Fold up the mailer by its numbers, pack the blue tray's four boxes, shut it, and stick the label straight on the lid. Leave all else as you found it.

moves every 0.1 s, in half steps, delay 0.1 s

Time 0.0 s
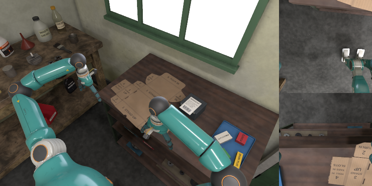C549 R514684346500600500421500562126t500425646i512574647m488574647e559637288 L424688418500600500578500438126t500575645i512426647m488426647e357647387

hold
R500492500e505514507 L500492500
R498476499e508526518 L500476500e499488502
R500460500501500498500e506524523 L500458500503500499500e500482504
R500452500e499514522 L498452499e502480505
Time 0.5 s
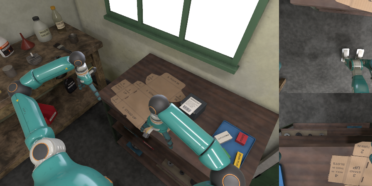C549 R514680346500600500421500562126t500425646i512574647m488574647e560640290 L424684418500600500578500438126t500575645i512426647m488426647e357645387

R498454499e496508520 L500452500e505480507
R500462500500500500500e495506518 L500460500e507482508
R502478501e496508512 L502478501e505486507
R502496501499500502500e497516510 L502496501497500501500e502498508
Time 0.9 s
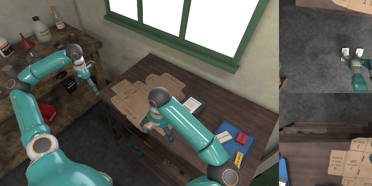C549 R514670346501600501421500562126t500425646i512574647m488574647e559642294 L424674418501600501578500438126t500575645i512426647m488426647e358641389

Re499514506 Le503504506
R501504503 L499504502
hold
hold
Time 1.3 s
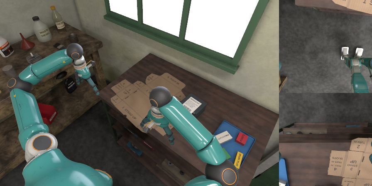C549 R514671346500600500421500562126t500425646i512574647m488574647e559645296 L424675418500600499578500438126t500575645i512426647m488426647e359641390

hold
B500502500
B500506500
B501511499
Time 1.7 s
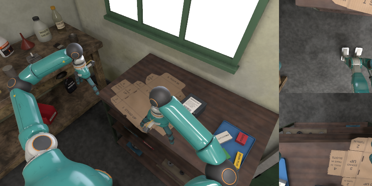C549 R514671347500600500421500562126t500425646i512574647m488574647e558644296 L423675418500600500578500438126t500575645i512426647m488426647e359641390

B501515499
B501518499
B501522499
R498498499 B501525499
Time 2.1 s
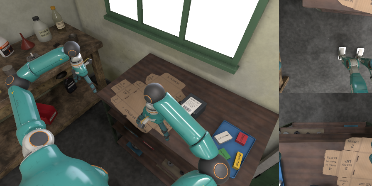C549 R509671351500600500422500562126t500425646i512574647m488574647e554644300 L418675423500600500578500438126t500575645i512426647m488426647e354641394

B501527499
B501530498
B501532498
B502534498
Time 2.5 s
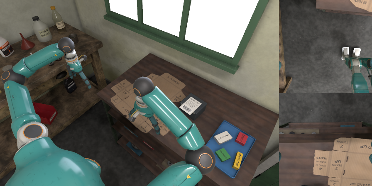C549 R499671359500600500422500562126t500425646i512574647m488574647e545644307 L410675431500600500578500437126t500575645i512426647m488426647e346641402

B502536498
B502537498
B501537498
B501537498
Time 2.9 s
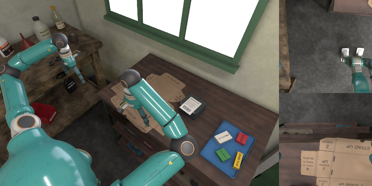C549 R488671369500600500422500563126t500425646i512574647m488574647e533644317 L398675442500600500577500437126t500575645i512426647m488426647e334641413

B502537498
B502536498
B501534498
B501533498
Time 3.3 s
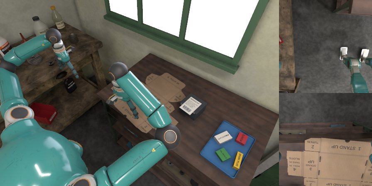C549 R476671380500600500423500563126t500425646i512574647m488574647e521644327 L387675453500600499577500436126t500575645i512426647m488426647e323641425

B502531499
B502528499
B501525499
B501522499
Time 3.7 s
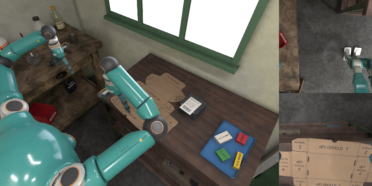C549 R466671388500600500423500564126t500425646i512574647m488574647e510644336 L377675462500600499577499436126t500575645i512426647m488426647e313641434

B501519499
B500515499
B500511499
B500507499
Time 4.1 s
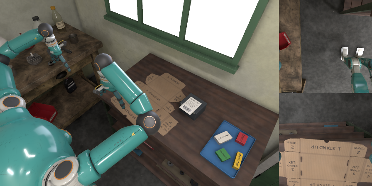C549 R460671393500600500423500564126t500425646i512574647m488574647e504644341 L372675467500600499577499436126t500575645i512426647m488426647e307641440

hold
hold
hold
hold
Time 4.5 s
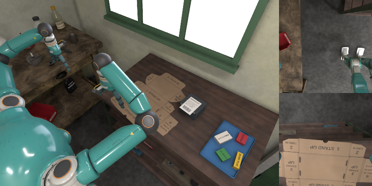C549 R460671393500600500423500564126t500425646i512574647m488574647e503644342 L371675468500600500576500436126t500575645i512426647m488426647e306641442

hold
hold
L501500498
L506502497497498496500
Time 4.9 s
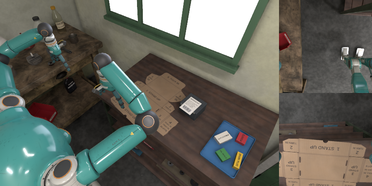C549 R460670394500600500423500564126t500425646i512574647m488574647e503644342 L371675468500600500576500436126t500575645i512426647m488426647e306641442

L511504492494496494500
L517506489489496492500
L526508482486494488500
L533508477483490484500
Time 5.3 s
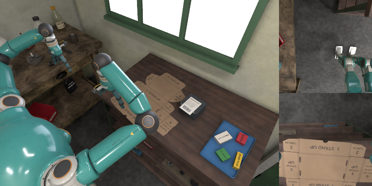C549 R460670394500600500423500564126t500425646i512574647m488574647e503644342 L375676465506600493578491438126t500575645i512426647m488426647e306641442

L537508472479488480500
L544504469474484477500
L547500466468482476500
L553494465463478476500
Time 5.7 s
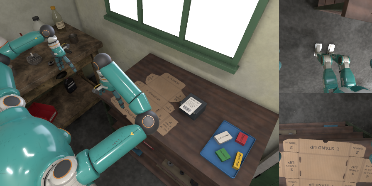C549 R460670394500600500423500564126t500425646i512574647m488574647e503644342 L384677459522595478581469450126t500575645i512426647m488426647e306642442

L557486465460474474500
L561478467453470473500
L562470472448464474500
L564458482443460474500
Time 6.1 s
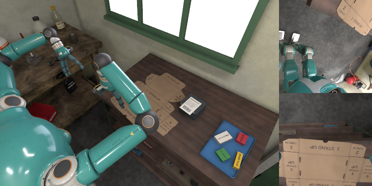C549 R460670394500600500423500564126t500425646i512574647m488574647e503644342 L398673451547577456580442483126t500575645i512426647m488426647e306645443

L563450493436458475500
L560442507431456477500
L558436524425454478500
L552434539422454481500
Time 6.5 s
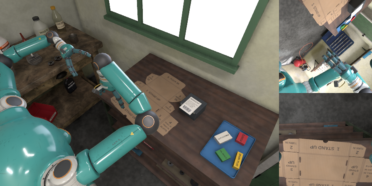C549 R460670394500600500423500564126t500425646i512574647m488574647e503644342 L412660451575541447564434540126t500575645i512426647m488426647e305648443

L544438553416454483500
L537440567411456484500
L527448578407462487500e502516501
L520458586406466486500e503514504
